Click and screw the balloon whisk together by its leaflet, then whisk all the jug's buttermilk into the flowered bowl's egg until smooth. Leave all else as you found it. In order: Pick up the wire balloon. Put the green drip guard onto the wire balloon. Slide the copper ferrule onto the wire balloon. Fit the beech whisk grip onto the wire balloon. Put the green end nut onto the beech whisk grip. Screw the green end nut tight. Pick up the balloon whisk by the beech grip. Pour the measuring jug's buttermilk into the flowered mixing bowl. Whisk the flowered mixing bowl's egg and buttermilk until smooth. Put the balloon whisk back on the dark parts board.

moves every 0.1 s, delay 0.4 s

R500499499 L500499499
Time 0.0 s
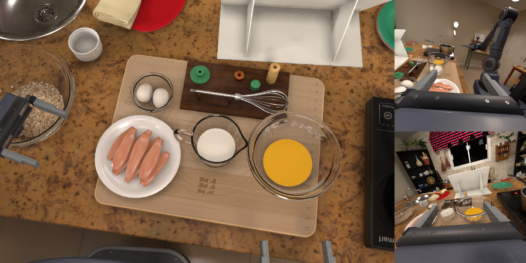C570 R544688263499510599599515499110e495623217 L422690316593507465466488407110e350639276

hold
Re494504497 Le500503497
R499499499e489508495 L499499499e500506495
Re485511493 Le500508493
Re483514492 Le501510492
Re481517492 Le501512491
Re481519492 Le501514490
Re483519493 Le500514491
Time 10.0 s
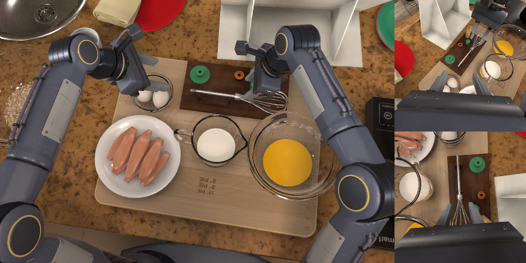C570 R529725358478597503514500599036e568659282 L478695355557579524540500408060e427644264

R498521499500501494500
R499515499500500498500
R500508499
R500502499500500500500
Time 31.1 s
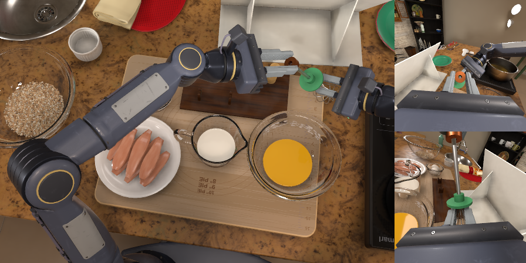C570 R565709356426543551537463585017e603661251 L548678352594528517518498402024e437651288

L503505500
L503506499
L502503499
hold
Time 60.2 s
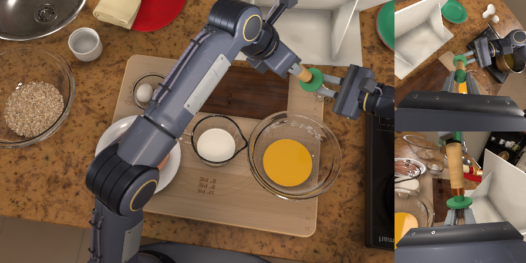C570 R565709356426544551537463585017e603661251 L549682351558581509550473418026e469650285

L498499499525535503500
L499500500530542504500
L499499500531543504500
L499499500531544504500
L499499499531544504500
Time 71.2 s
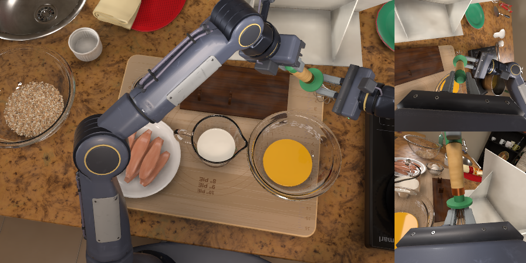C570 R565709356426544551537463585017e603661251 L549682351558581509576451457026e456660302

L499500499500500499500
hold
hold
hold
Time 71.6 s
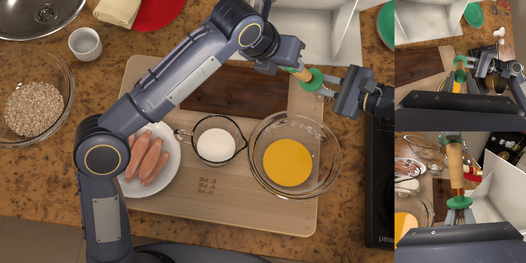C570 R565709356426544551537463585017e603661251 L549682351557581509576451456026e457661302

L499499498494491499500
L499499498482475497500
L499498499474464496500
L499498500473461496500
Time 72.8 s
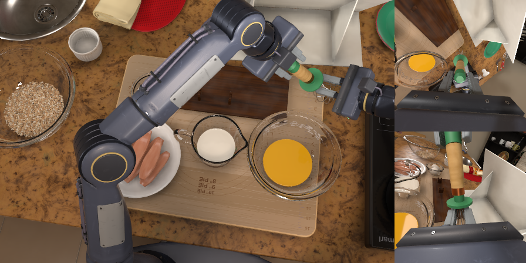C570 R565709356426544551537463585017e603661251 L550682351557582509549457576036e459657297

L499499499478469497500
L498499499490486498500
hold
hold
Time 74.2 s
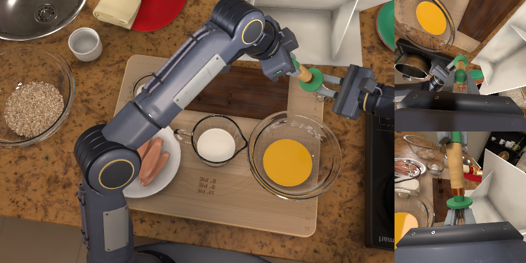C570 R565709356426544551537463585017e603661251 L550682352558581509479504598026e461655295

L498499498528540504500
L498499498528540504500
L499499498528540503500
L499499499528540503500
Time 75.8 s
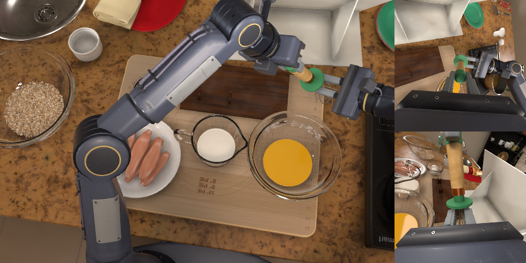C570 R565708356426543551537463585017e603661251 L549682351557581509576451457026e456660301

R499500499500499499540
R499500499500499500540
R499500498500500500540
R499499498500500500540
R499498499500500499531
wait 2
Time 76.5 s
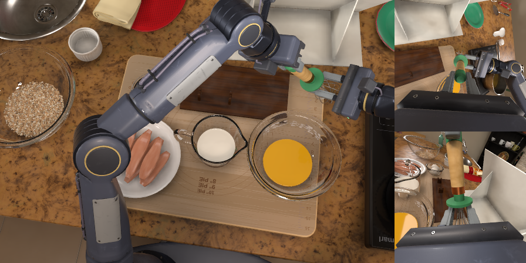C570 R565709356426543551537463585043e603661251 L549682351557581509576451457026e456660301

hold
R497498499
R492491498
R486482497
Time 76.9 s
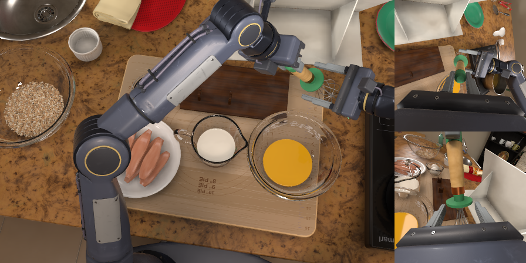C570 R565709356426544551537463585074e603660251 L549682351557581509576451457026e457660301

R479474497499501499500
R477471497
R480475497499501499500
R486482498
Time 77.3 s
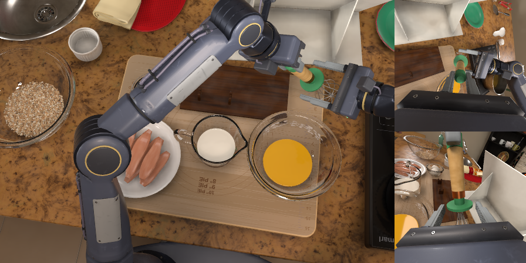C570 R562705356426544551537463585074e601659250 L549682351557581509576451457026e457660301

R493491498500500499500
hold
R499499499
R499499499500500500460
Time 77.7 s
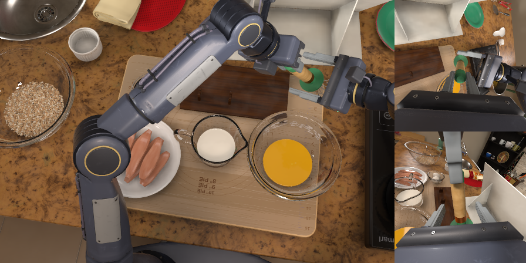C570 R554695355427546551537464585074e596654248 L549682351557581509576451457026e457660301

R499499499500500500460
R499499499500500500460
hold
R499499499500500500460
R499499499500500500460
R499500499500500500460
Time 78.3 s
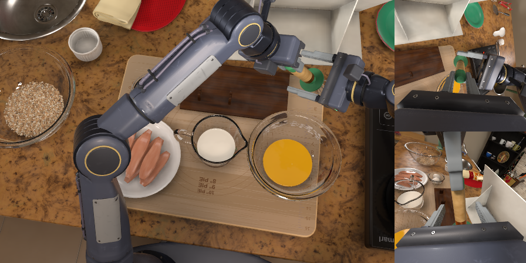C570 R554694355428546551537464585073e596654247 L549682351557581509576451457026e457660301

R499500499500500500471
hold
R499499499
hold
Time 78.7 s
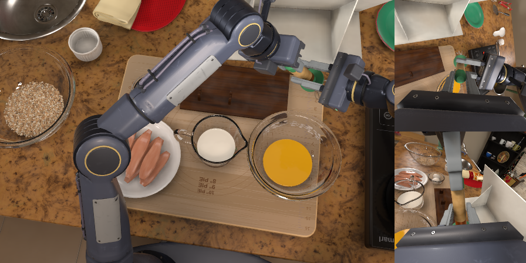C570 R554694355428546551537464586026e596654248 L549682351557581509576451457026e457660301

hold
L498498498500500499518
hold
hold
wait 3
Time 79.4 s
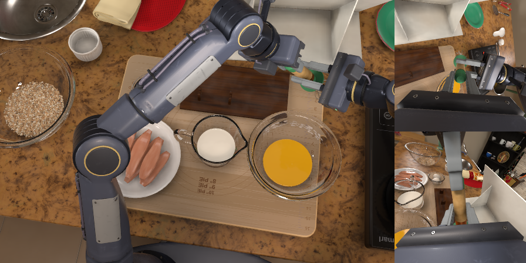C570 R554694355427546551537464586026e596654248 L549682351558581509576451457026e456660301

hold
hold
L492490498
L485482497498498500500
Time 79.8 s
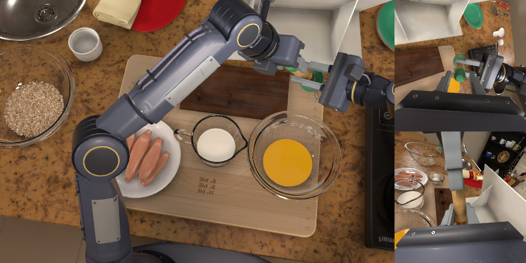C570 R554694355428546551537464586026e596654248 L549681351558581509576451457044e456660301

L482485496494492499500
R499498499 L483494496489485499500
R504491500500501503500 L482502495481476498500e485497496
R511483502500502506500 L479507493474467497503e481495494
R520474502499504510500 L477510493471461497500e479493490
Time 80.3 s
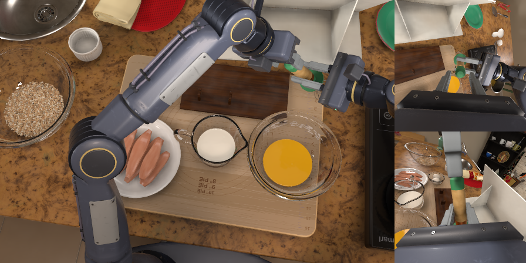C570 R554694355427546551537464586026e596654248 L543676350558581509578448467044e454658299

R526468502498505514500 L477510492469459497500e481491487
R529465500498506515500 L476510492468458497500e483491486
R529467497499506516500 L476510493468459498500
R529468492499506516500 L476510492469459499500
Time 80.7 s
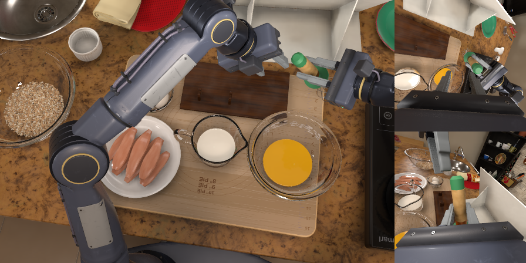C570 R560686356425538554545470584026e597654247 L535680348557582506577444530046e445655296

R528472490498505516500 L477510492469459499500
R528475488498505515500 L476510492468458499500
R525478487499505514500 L476510493468458499500
R518484489499504511500 L477509493470460500500
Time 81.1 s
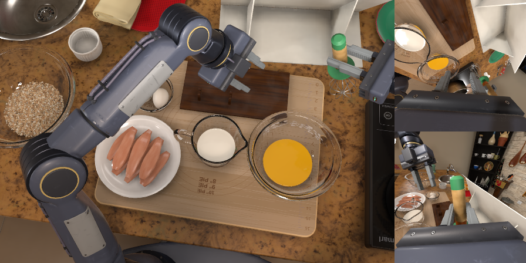C570 R572674355423524559557483581026e599655244 L526684345557582504543467584047e438652289

R511490493499503507500 L476510493470460500500
R505495496 L476511493469459501500
R500498498 L477510492469459501500
L477509492469459502500
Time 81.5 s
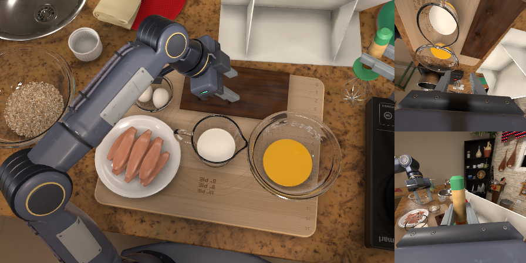C570 R583665350424509564564498577026e599654240 L516689342557582501482512598047e433648281

L476510492469459502500
L476511492468458502500
L477510493469458502500
L477510493469458503500
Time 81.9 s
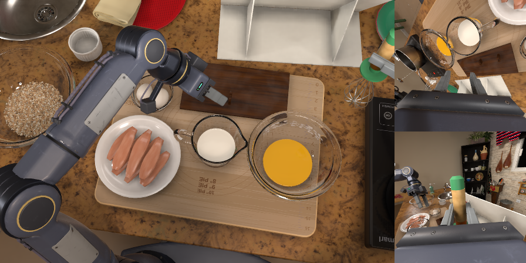C570 R585664350425507565565499576026e599654239 L505694339556583497427552544047e430646275

L476510492469458504500
L477510492469459504500
L478510493471461504500
L479511494474466503500
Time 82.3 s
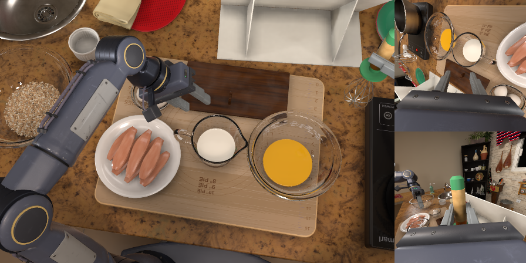C570 R585664350425508565565499576026e599654239 L495699336556582494421551467047e428645270

L482512494479472503500
L482521492481476503500
L481529492484480503500
L484527493489486502500
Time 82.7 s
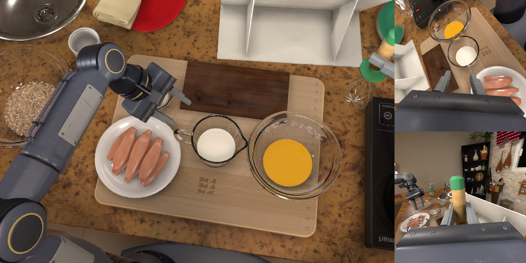C570 R585664350425508565565499576026e599654239 L486704334556582490453522415047e427644266

L489520495493491501500
L494509497497496501500
hold
hold
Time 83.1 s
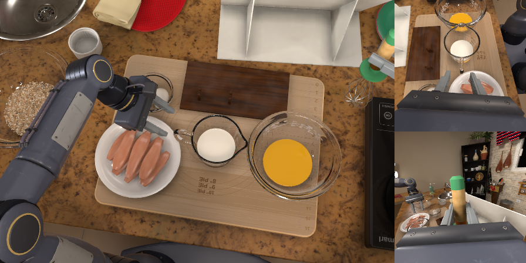C570 R585664350425508565565499576026e599654239 L479714331556582488476503403047e426644265

hold
L500500499
hold
hold
hold
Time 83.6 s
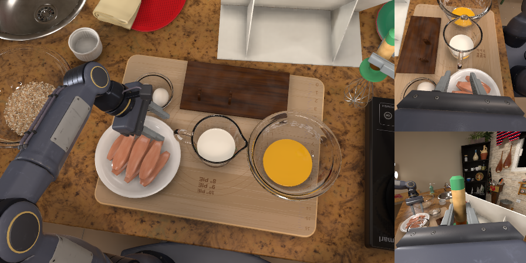C570 R585664350425508565565499576026e599654239 L478716331556582488479500402047e426644265

L499499499
L500500499
L506508499500501500500
L513517498500502500500
L518524497500503500500
L520528495
L520529494
L518527495
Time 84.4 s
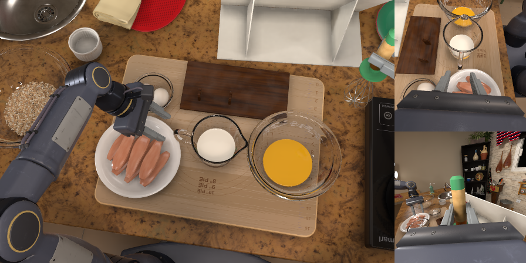C570 R585664350425508565565499576026e599654239 L481720331556582487478499402047e427645268

L513521496
L509515496
L505507497
L501501499
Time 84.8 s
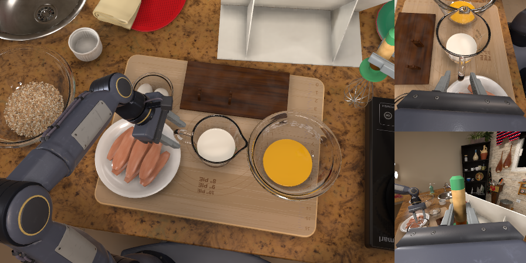C570 R585664350425508565565499576026e599654239 L490733329555582486476499403047e429646274

hold
L499499499500500499460
L499499499500500499460
L499499499500500500460
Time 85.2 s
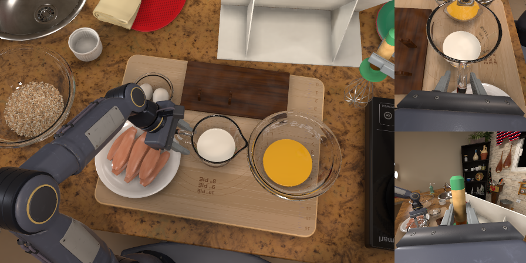C570 R585664350425508565565499576026e599654239 L493737328555582486476499403047e431647276

L499499499500500500460
L499500499500500500469
hold
L500500499
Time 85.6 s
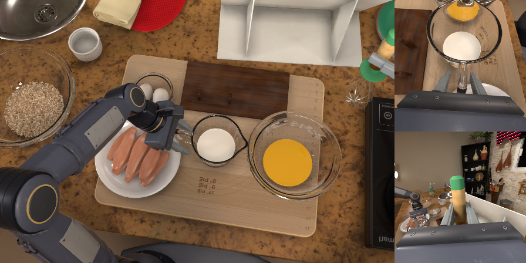C570 R585664350425508565565499576026e599654239 L492737328556582486476500403038e430647276

hold
hold
hold
hold
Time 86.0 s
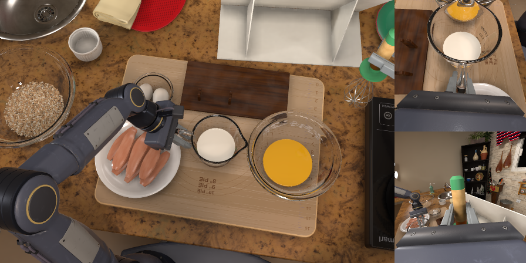C570 R585664350425508565565499576026e599654239 L492737328556582486476500403014e430647276

L500491499
L500481499
L500469499
L499461499501500498500
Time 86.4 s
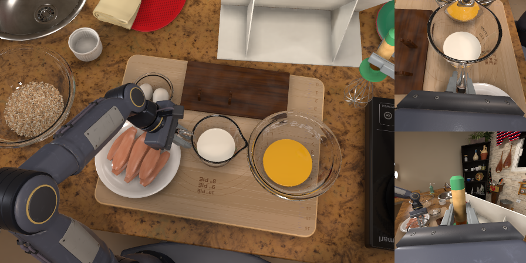C570 R585664350425508565565499576026e599654239 L492737328556582486476500403014e430647276

L502458501501501500500
L505462503502503503500
L509466506503504507500
L511470507504504509500
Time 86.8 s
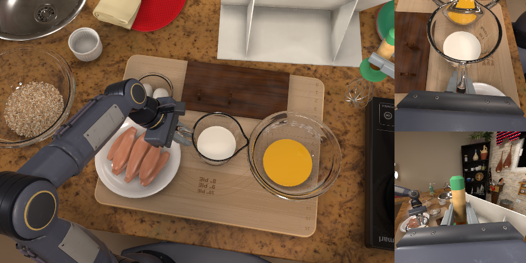C570 R585664350425508565565499576026e599654239 L492728328554583486476499403014e430645271

L514475508505505510500
L515478508505506510500
L516480507504506510500
L517480507504506511500
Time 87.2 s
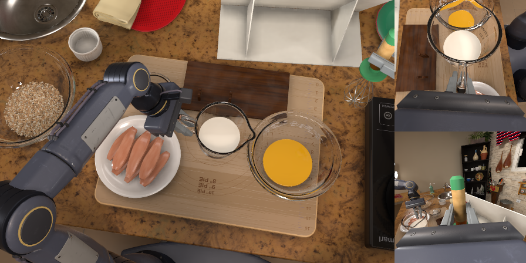C570 R585664350425508565565499576026e599654239 L495713330544589487471501404014e433644271

L518481506505505511500
L519481505505505510500
L519481504504506510500
L517483504503505509500
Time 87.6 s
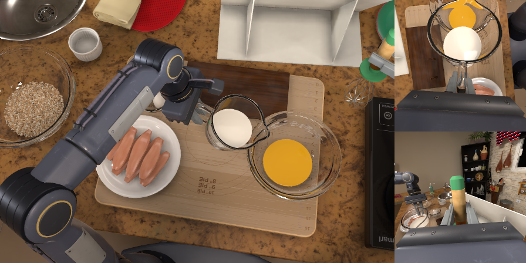C570 R585664350425508565565499576026e599654239 L502705334525596491463501407014e442645276

L514487503503503506500
L509491501502502503500
L503493500
hold
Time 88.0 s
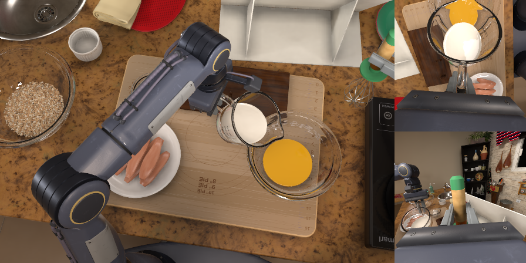C570 R585664350425508565565499576026e599654239 L511697337503600498454500411014e455647282

L499497499
hold
hold
L499497498499500498500
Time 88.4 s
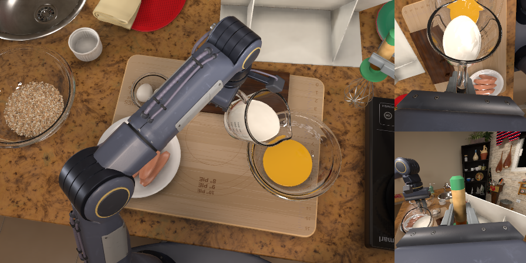C570 R585664350425508565565499576026e599654239 L514695338499600500452500412014e459648282

hold
hold
hold
hold
